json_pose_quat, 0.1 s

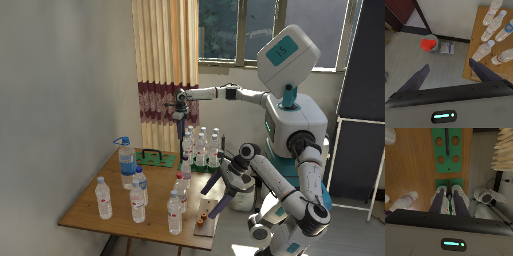R 560 -399 879, 0 0 -100, -38 -93 0, 31. L 433 362 1009, 57 10 -82, 17 -98 0, 128. Base. Camera 484 1401 1876, 1 -89 -46, -100 0 -1
{"right": {"position": [0.560, -0.399, 0.879], "rotation": [0.001, -0.981, 0.193, 0.000], "gripper": 0.031}, "left": {"position": [0.433, 0.362, 1.009], "rotation": [0.026, -0.949, -0.083, -0.302], "gripper": 0.128}, "base": [0.000, 0.000, 0.000]}

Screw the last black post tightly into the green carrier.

{"right": {"position": [0.560, -0.400, 0.879], "rotation": [0.001, -0.999, -0.046, 0.000]}}
